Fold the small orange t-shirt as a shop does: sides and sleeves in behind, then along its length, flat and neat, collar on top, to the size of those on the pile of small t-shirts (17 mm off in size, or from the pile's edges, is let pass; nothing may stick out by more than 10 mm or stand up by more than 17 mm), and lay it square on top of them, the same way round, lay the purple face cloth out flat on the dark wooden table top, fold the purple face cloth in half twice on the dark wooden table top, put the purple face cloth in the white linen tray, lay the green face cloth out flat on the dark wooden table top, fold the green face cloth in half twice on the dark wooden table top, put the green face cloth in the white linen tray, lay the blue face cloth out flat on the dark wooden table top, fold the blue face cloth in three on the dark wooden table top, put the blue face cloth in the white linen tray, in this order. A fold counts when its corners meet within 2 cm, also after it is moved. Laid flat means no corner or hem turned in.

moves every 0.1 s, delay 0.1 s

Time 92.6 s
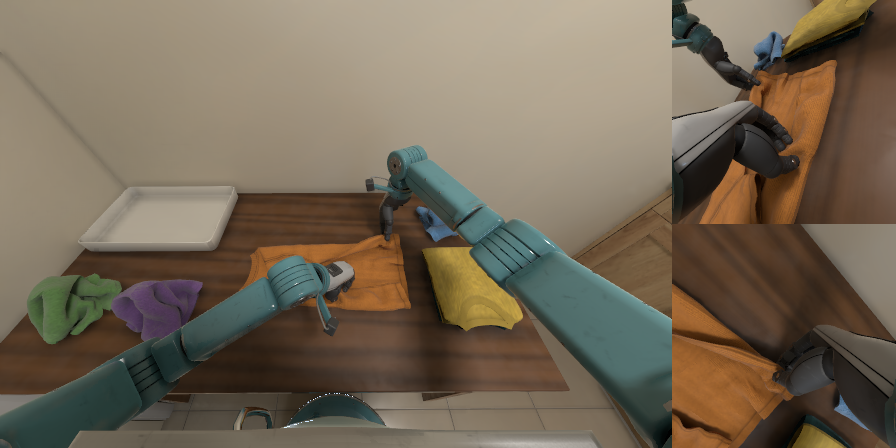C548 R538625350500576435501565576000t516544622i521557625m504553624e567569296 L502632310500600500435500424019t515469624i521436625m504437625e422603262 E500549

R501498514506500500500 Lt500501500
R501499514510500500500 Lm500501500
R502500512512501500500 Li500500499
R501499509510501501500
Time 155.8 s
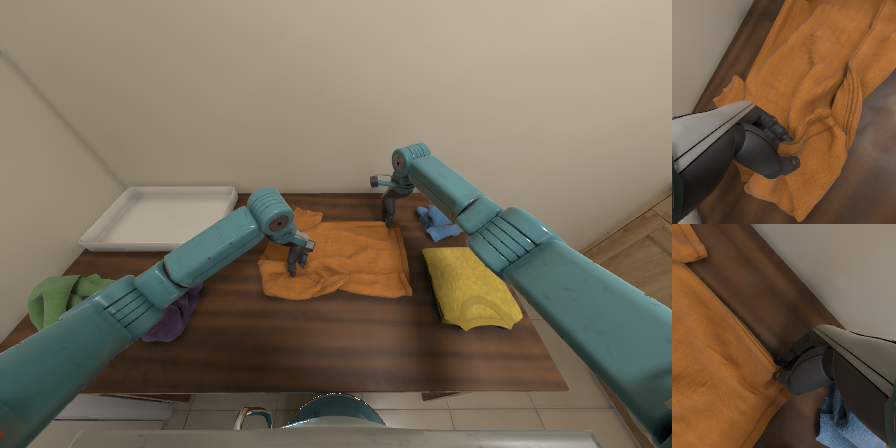C548 R541628362500587450501550587000t517544622i522557625m504553624e566567298 L475628325487591460471458414020t515470624i521436625m504435625e416587282 E500549

L501500503t500497500i500504500m500504500
Li500503501m500504501
L501500502t500498500i500504500m500505500
Lt500497501i500505500m500505500
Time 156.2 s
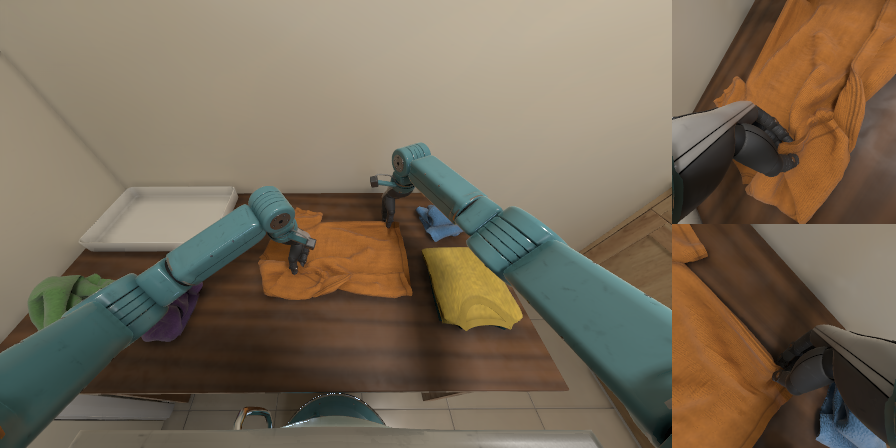C548 R541628362500587450501550587000t517544622i522557625m504553624e566567298 L475628326487591460471458414012t516467624i521440625m504439625e416587282 E500549

L500500501i500506500m500505500
L500501501t499496500i500505500m500505500
Lt499494500i500506500m500505500
Lt500494500i500506500m500506500
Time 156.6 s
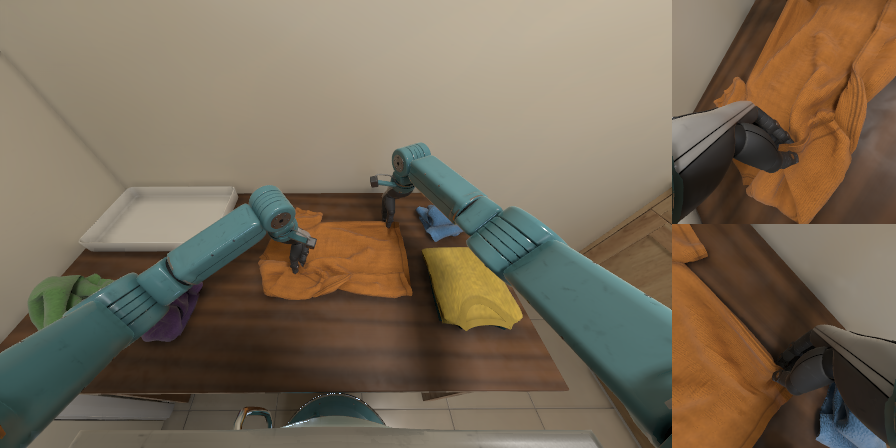C548 R541628362500587450501550587000t517544622i522557625m504553624e566567298 L475628327487591460471458414002t515463625i521446626m504446626e417587282 E500549

Lt500494500i500507499m500506500
Lt500492499m500506499
Lt501482494i498512496m501506497
Lt503467485i497521490m501511493
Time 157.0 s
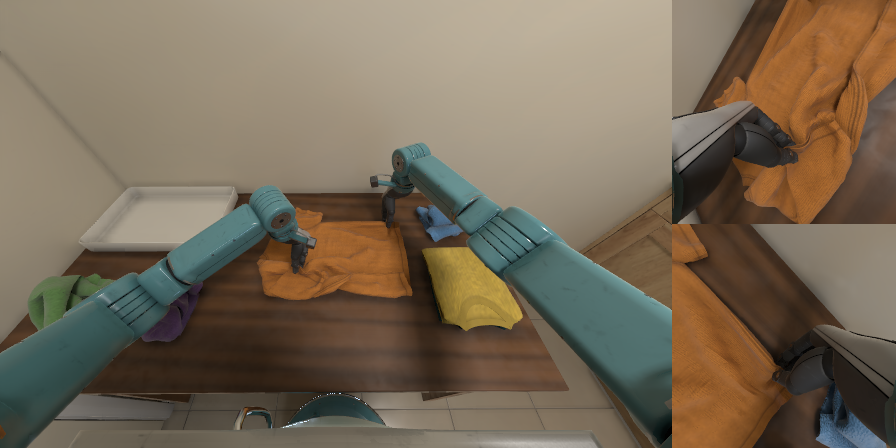C548 R541628362500587450501550587000t517544622i522557625m504553624e566567298 L475628327487591460471458414000t515462626i522449626m504451627e417587282 E500549

Lt505456476i496528485m501514491
hold
hold
Lt506459477
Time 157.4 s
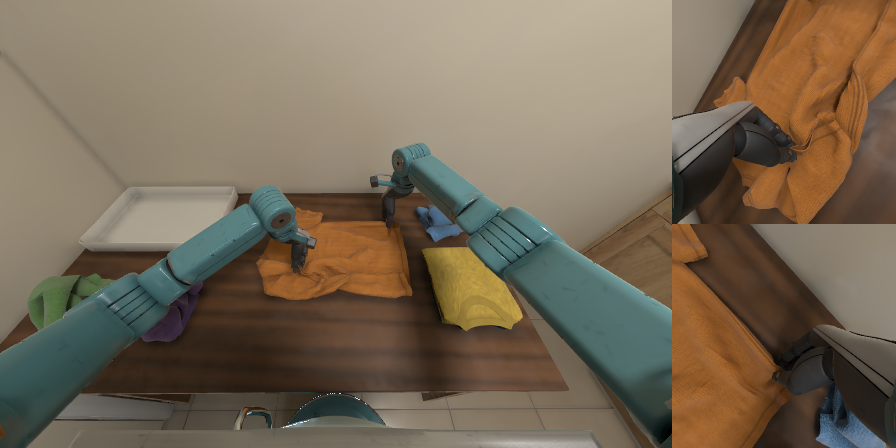C548 R541628362500587450501550587000t517544622i522557625m504553624e566567298 L475628327487591460471458414000t515460625i522449626m505452625e417587282 E500549

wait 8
L500498499
L500495499
L500492498
L500490497
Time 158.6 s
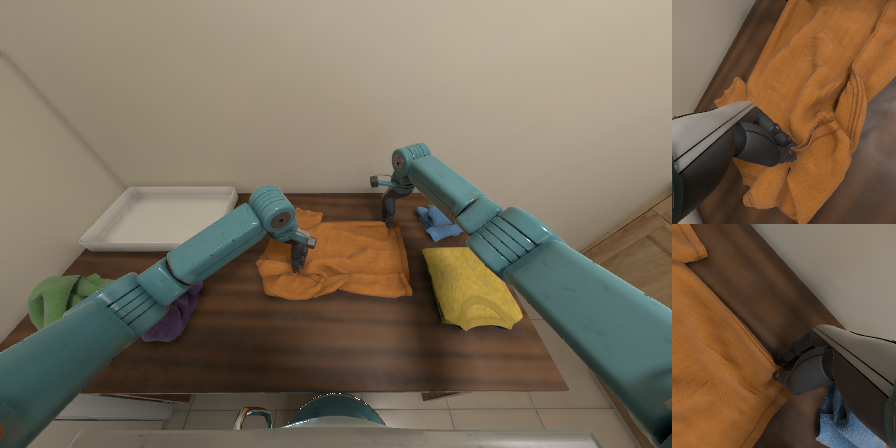C548 R541628362500587450501550587000t517544622i522557625m504553624e566567298 L475627327487591460471458414000t514460625i522450626m505452625e417586283 E500549

L500490496
L500490496
L500489496
L500489497
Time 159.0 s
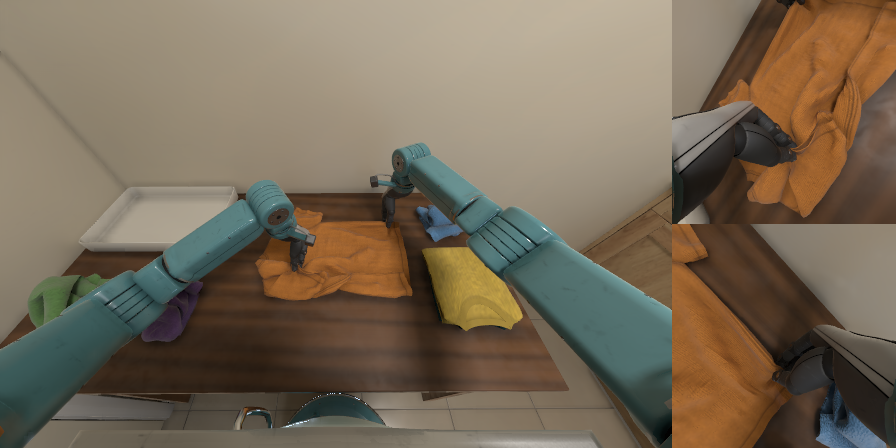C548 R541628362500587450501550587000t517544622i522557625m504553624e566567298 L475624325487591460471458414000t514460625i522450626m505452625e416586283 E500549

L500491498
L500494498
hold
hold
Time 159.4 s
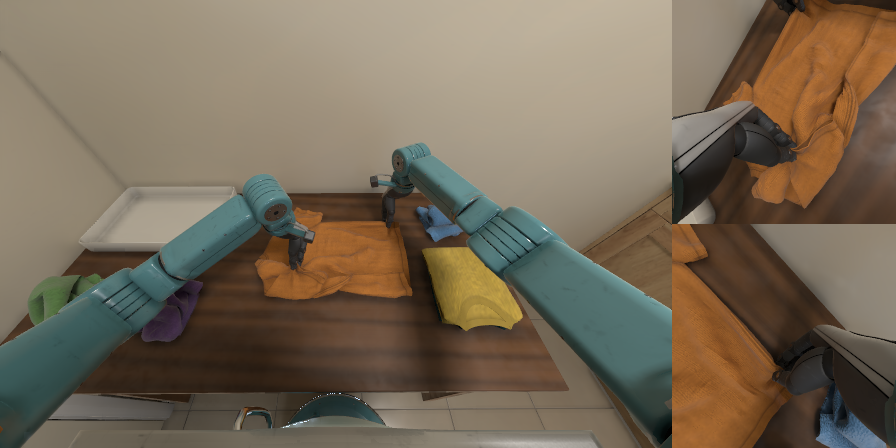C548 R541628362500587450501550587000t517544622i522557625m504553624e566567298 L475620324487591460471458414000t514459625i522450626m505452625e416585284 E500549

hold
hold
hold
hold
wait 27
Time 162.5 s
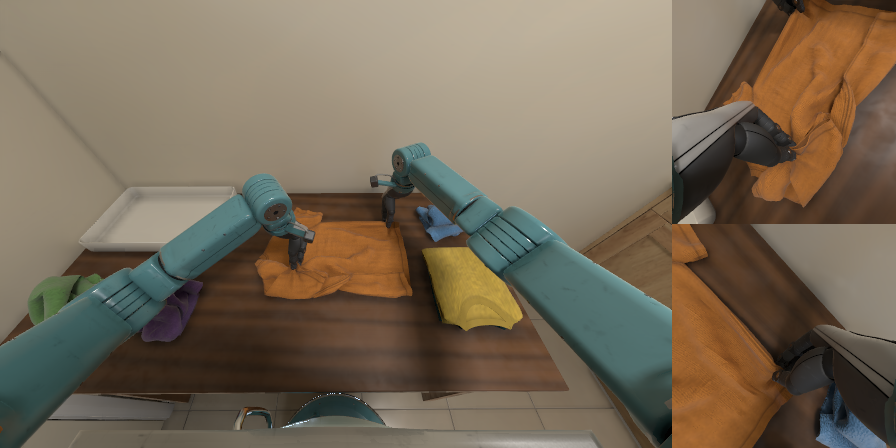C548 R541628362500587450501550587000t517544622i522557625m504553624e566567298 L475620324487591460471458414000t514458625i522450626m505451625e416585284 E500549

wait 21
L500500500498500500500
L500500500496500501500
L500500501493500502500
L501501501491500503500e508492510
L501500501490500503500e507488512
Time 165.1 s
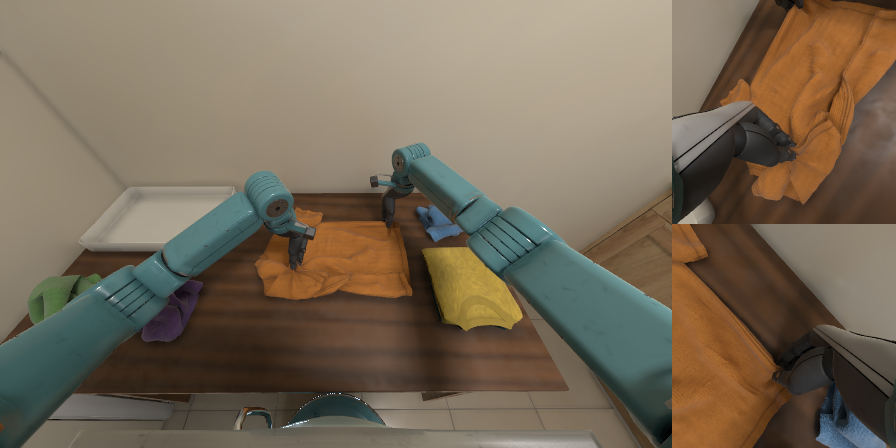C548 R541628363500587450501550587000t517544622i522557625m504553624e566567298 L475620324485588455472452417000t514458625i522450626m505451625e417584285 E500549

L500500500491500503500e505486513
L500501500492501503500
L501501500494500502500e504491508
hold
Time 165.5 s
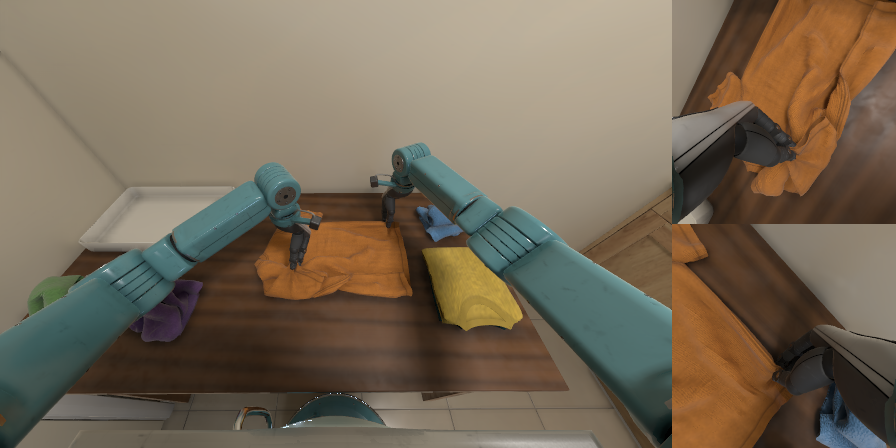C548 R541627362500587450501550587000t517544622i522557625m504553624e566567298 L475620323481580443474440425000t514458625i522450626m505451625e421578290 E500549

hold
L499500501
hold
hold
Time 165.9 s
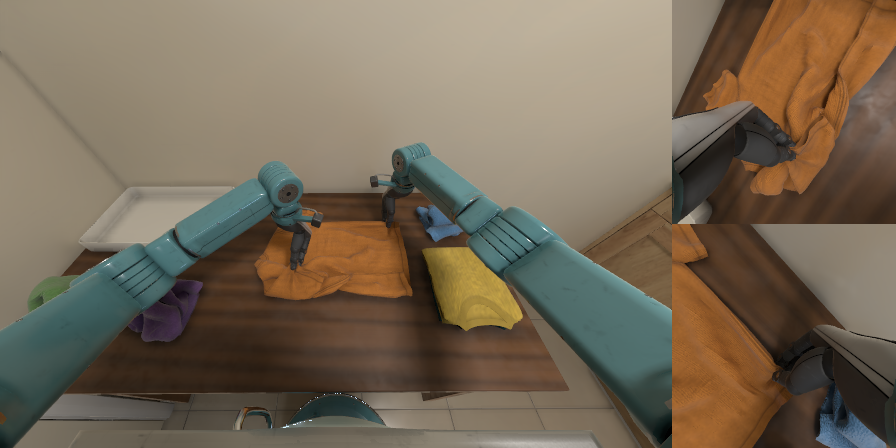C548 R541627362500587450501550587000t517544622i522557625m504553624e566567298 L475620323481579442475439425000t514458625i522450626m505451625e420578291 E500549

hold
Lt506462478
Lt505472486i497518491m500508495
Lt502493495i498502497m500496498
Lt502508500i499490500m500489500
Lt502511501i500489500m500488501
Lt502511501i500490500m500491501
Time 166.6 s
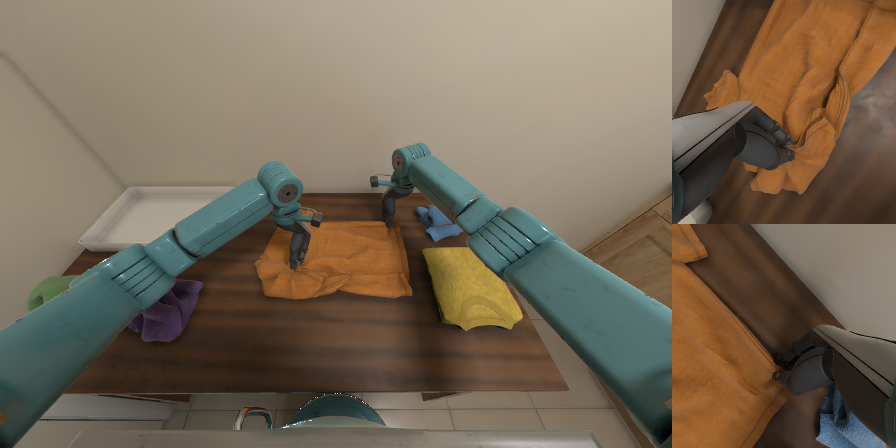C548 R541627362500587450501550587000t517544622i522557625m504553624e566567298 L475620323481579442475439425002t514461624i521444625m504443625e420578291 E500549

Lt500506500i500496500m500497500
Lt500501500
Li500501500m500501500
Li500501500
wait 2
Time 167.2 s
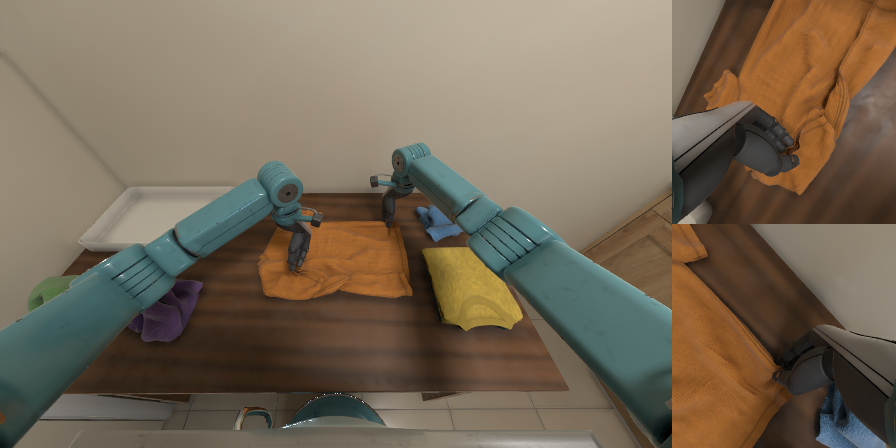C548 R541627362500587450501550587000t517544622i522557625m504553624e566567298 L475620323481579442475439425014t515468625i521439625m504439625e420578291 E500549

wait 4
L500500499503501499500t500503500i500497500m500497500
L499499499506502498500
L499499498509503496500t500503500m500497500
L498500497512504495500
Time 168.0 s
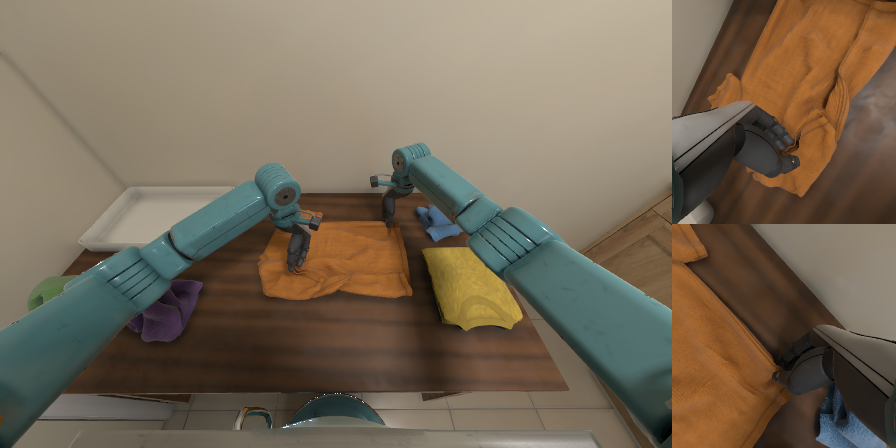C548 R541627362500587450501550587000t517544622i522557625m504553624e566567298 L475619323482584448471445421020t515470625i521436625m504436625e417579289 E500549

L498500497514504495500
L498500497514504495500
L499501497513504495500
L498502497513504495500
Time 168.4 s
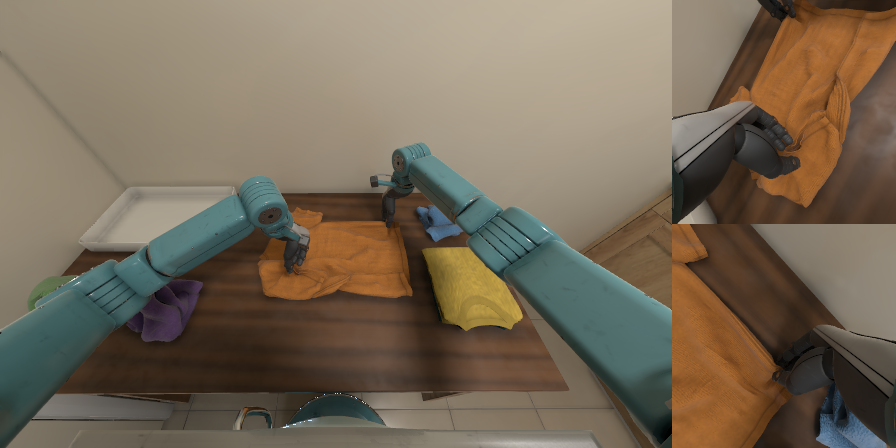C548 R541627362500587450501550587000t517544622i522557625m504553624e566567298 L474620323485592465464462415021t515471625i521436625m504435625e411581285 E500549

L498502497513504495500
L498503497512504495500
L499507497510504495500
L498510498509504495500
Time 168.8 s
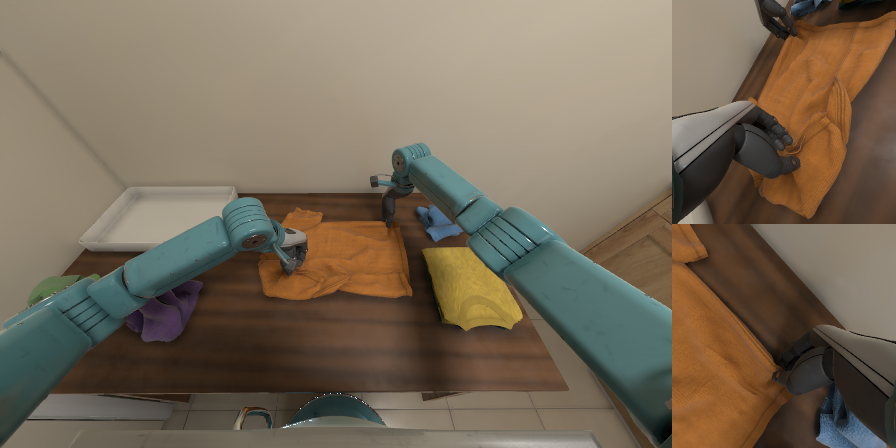C548 R541627362500587450501550587000t517544622i522557625m504553624e566567298 L474621323491598483456481412021t515471625i521436625m504435625e404583278 E500549

L498511498507503496500
L499509499505502498500
L500505499
L500502500
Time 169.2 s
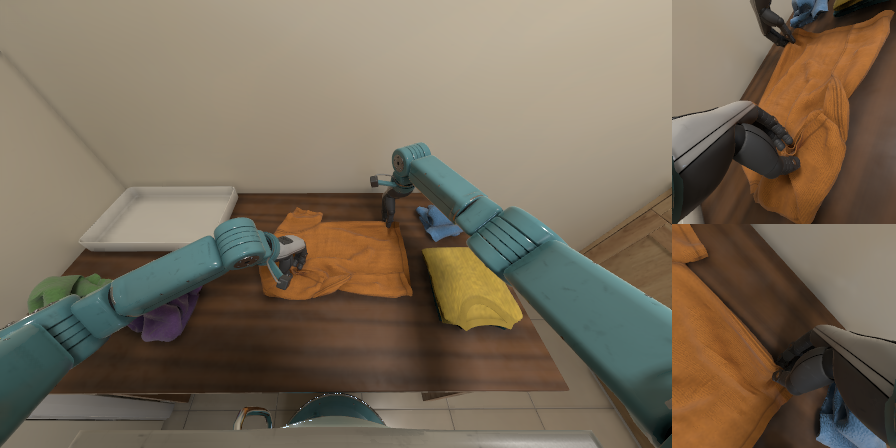C548 R541627362500587450501550587000t517544622i522557625m504553624e566567298 L474625322495600492452491413021t515471625i521436625m504435625e399585272 E500549

L500501500500500499500
hold
hold
hold
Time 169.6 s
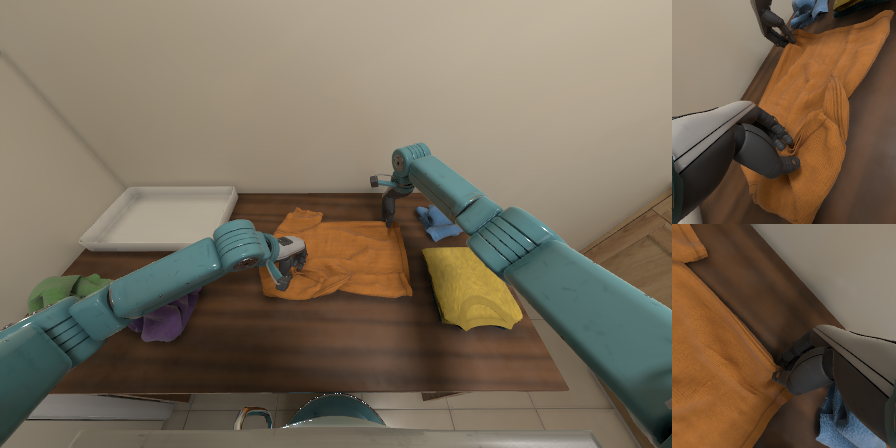C548 R541627362500587450501550587000t517544622i522557625m504553624e566567298 L474625322496600492452491413021t515471625i521436625m504435625e399585272 E500549

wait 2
Lt500498500m500501500
Lt501490498i500505499m500503499
Lt500497500i500502500m500502500
Lt501493498i500504499m500503499
Lt501486495i499509497m500505498
Lt500499500i500503500m500504500
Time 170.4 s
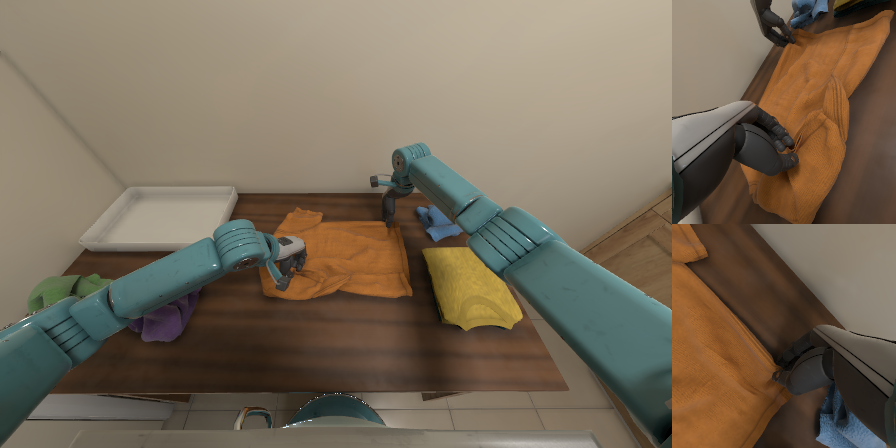C548 R541627362500587450501550587000t517544622i522557625m504553624e566567298 L474625322496600492452491413010t516464623i521440625m504438625e399585272 E500549

Lt500495498i500503499m500502499
Lt502485494i500510496m500506498
Lt504472486i499518492m500510496
Lt503478489i499515493m500508497
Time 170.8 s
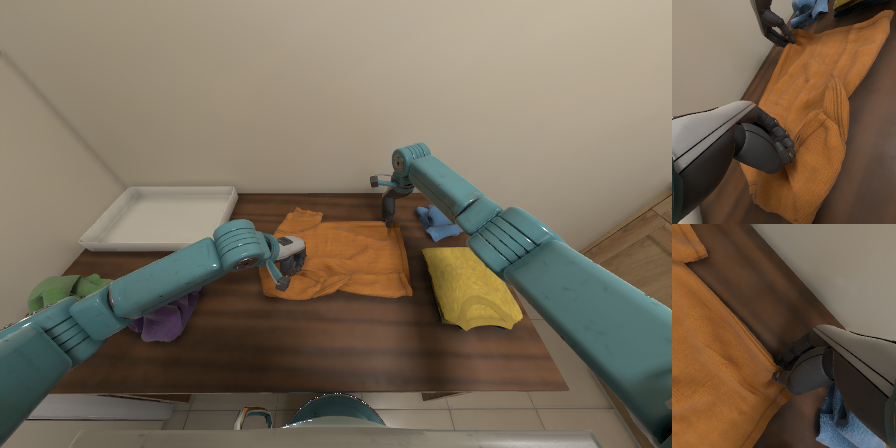C548 R541627362500587450501550587000t517544622i522557625m504553624e566567298 L474625322496600492452491413000t516456621i521445623m504443623e399585272 E500549

Lt504478488i499518492m501506498
Lt504479488i498520491m501505498
Lt505478488
Lt505477487i502522490m500505498
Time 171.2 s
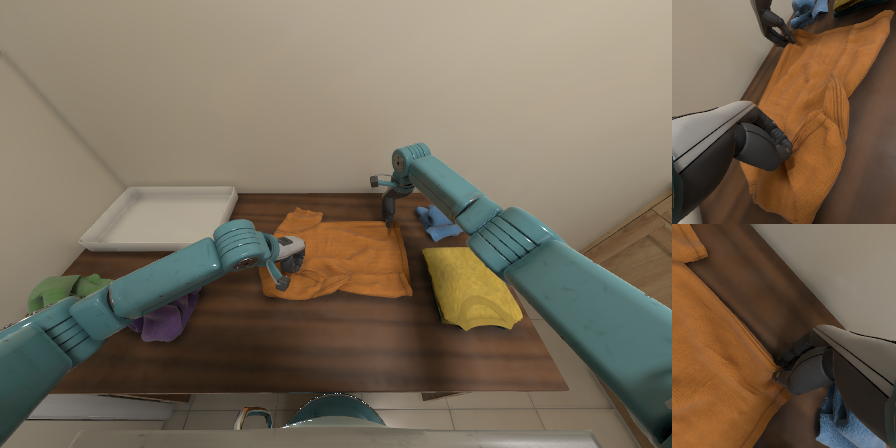C548 R541627362500587450501550587000t517544622i522557625m504553624e566567298 L474625322496600492452491413000t515451620i520445624m505449622e399585272 E500549

Lm500506498
Lt505478487
Li499522489m500506498
hold
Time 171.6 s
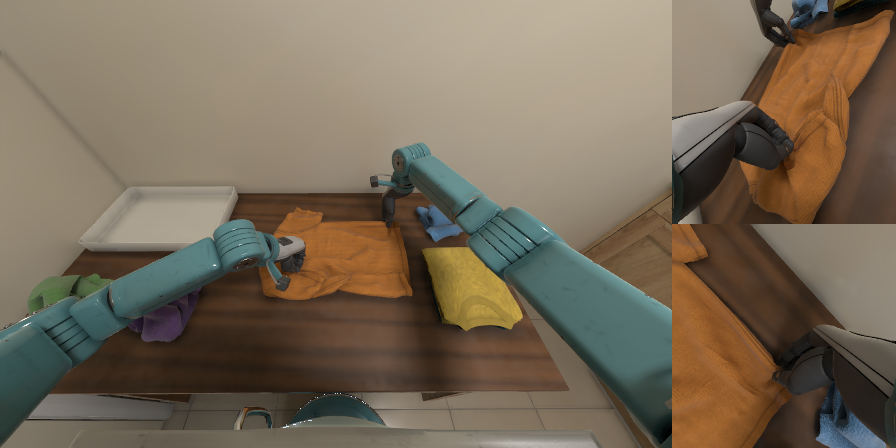C548 R541627362500587450501550587000t517544622i522557625m504553624e566567298 L474625322496600492452491413000t514449619i520445624m504450622e399585272 E500549

Li499523489
Lt505478487m501506497
Lt505477487
hold
L499498498
L499495497t505477486
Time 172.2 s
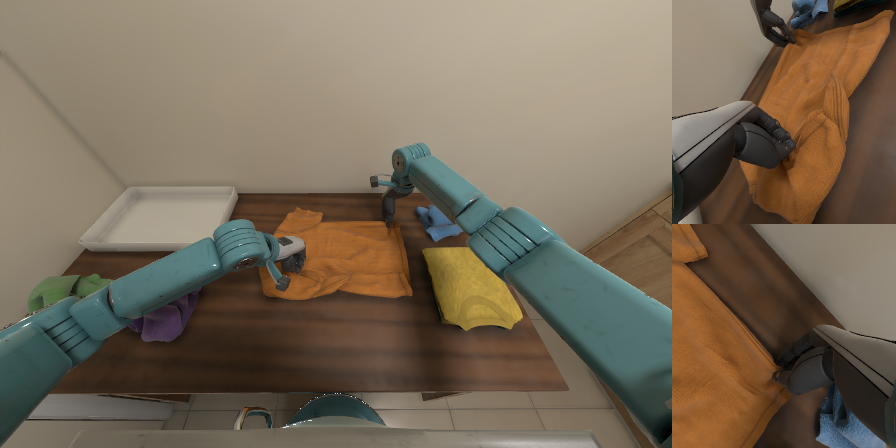C548 R541627362500587450501550587000t517544622i522557625m504553624e566567298 L474625322496600492452491413000t515449620i522447625m504451622e399585272 E500549

L499491495
L500489494
L499488493
L499488492
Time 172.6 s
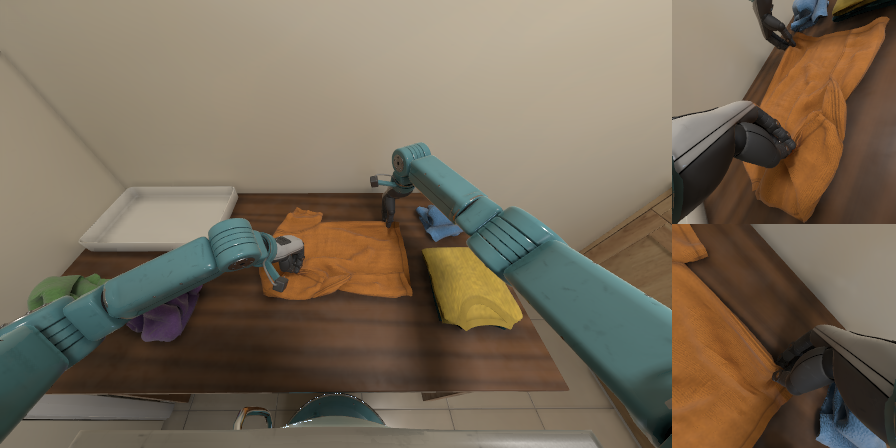C548 R541627362500587450501550587000t517544622i522557625m504553624e566567298 L473622320496600492452491413000t515449620i522447625m504450622e398584272 E500549

L499490494
L500495497
hold
hold
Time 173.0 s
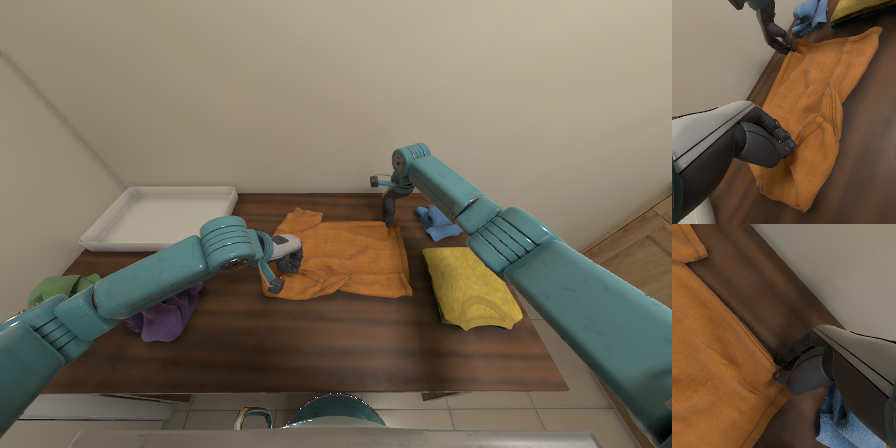C548 R541627362500587450501550587000t517544622i522557625m504553624e566567298 L473618318496600492452491413000t515449620i522447625m504450622e397584272 E500549

L500501501499500501500t505478487
L500501503498500501500t503492494i499511495m500499500
L501502505497500502500t500513501i500495500m499489502
L502503506496500502500t499524504i500487502m499488503
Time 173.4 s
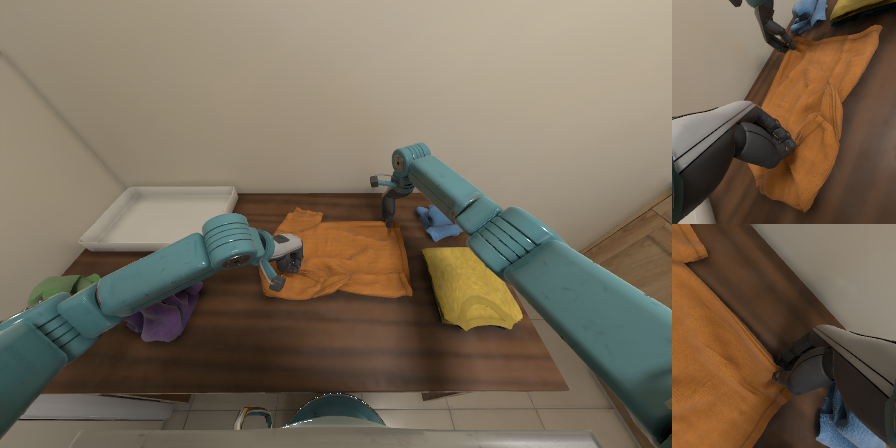C548 R541627362500587450501550587000t517544622i522557625m504553624e566567298 L473619319494599490452488413000t515451619i523445625m504449622e398583274 E500549

L502504506495500502500t499524504i500487502m499487503
L501504507495500503500t500515503m500491502
L501503506496500502500i499497500
L501502504497500502500t500501500
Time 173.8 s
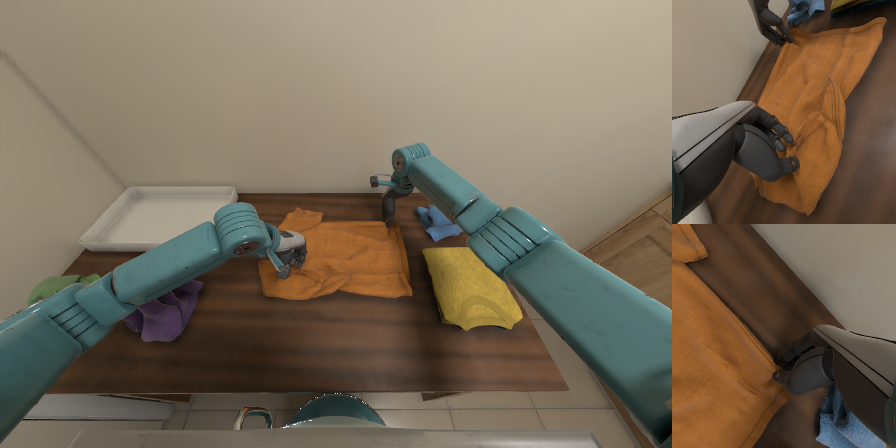C548 R541627362500587450501550587000t517544622i522557625m504553624e566567298 L474620321491598484453481414024t514473624i523433627m503435626e401583276 E500549

Li499501499
Lt500499500
hold
Lt501499501m500501499
hold
L500501501500500499500
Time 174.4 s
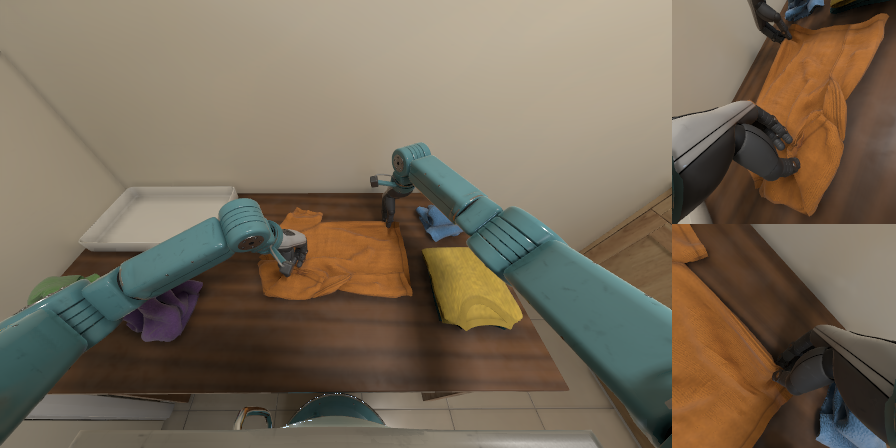C548 R541627362500587450501550587000t517544622i522557625m504553624e566567298 L474621322490598482453479414024t515472624i522434625m504434625e403583278 E500549

L500502502501500499500
L499504504502500499500
L499506505504500498500
L499507504504500498500
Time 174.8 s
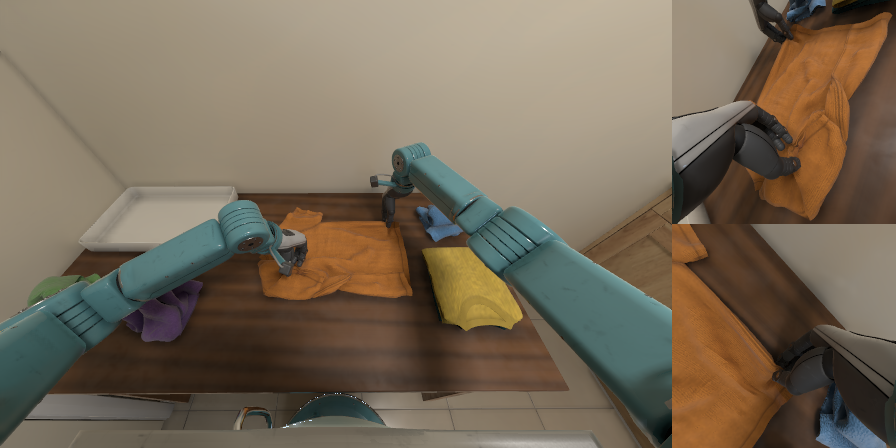C548 R541627362500587450501550587000t517544622i522557625m504553624e566567298 L474622323491598484453482414023t515472624i522434625m504435625e402583277 E500549

L499508502503500498500
L500509501
L500509501
L500509500
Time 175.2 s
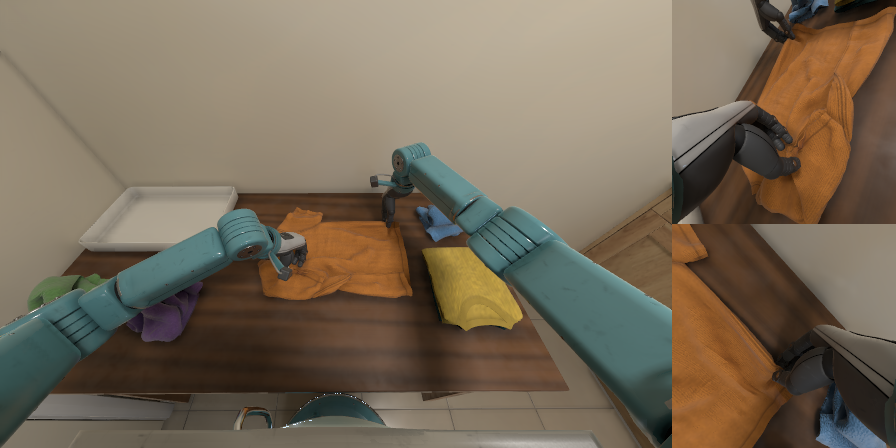C548 R541627362500587450501550587000t517544622i522557625m504553624e566567298 L473626324493599487452486413023t515472624i522434625m504435625e401585274 E500549

L500507499
L500505500
L500502500
hold
